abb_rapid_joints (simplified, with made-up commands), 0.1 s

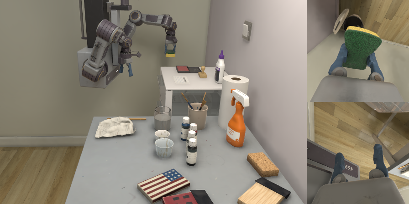R joints 154 21 88 135 50 -54 -11, 173 -54 885, 0 0 -100, 82 -57 0, 72. L joints 160 26 13 85 71 -59 38, 378 367 921, 0 0 -100, -98 -21 0, 42. Torso joints 341. Base. Camera 598 -1579 1381, -15 91 -40, 98 18 2
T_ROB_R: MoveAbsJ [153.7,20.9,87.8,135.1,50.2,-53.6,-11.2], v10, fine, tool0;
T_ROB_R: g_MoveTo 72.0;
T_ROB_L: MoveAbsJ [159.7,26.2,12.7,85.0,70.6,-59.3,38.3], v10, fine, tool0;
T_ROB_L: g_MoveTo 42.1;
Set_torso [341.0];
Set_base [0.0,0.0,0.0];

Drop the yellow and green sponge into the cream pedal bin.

T_ROB_R: MoveAbsJ [153.2,20.6,87.6,135.8,49.8,-52.6,-10.7], v200, fine, tool0;
T_ROB_L: MoveAbsJ [159.6,26.9,13.3,85.6,70.5,-58.4,38.9], v200, fine, tool0;
T_ROB_L: g_MoveTo 40.3;
Set_torso [315.6];
Set_base [0.1,-0.2,0.0];
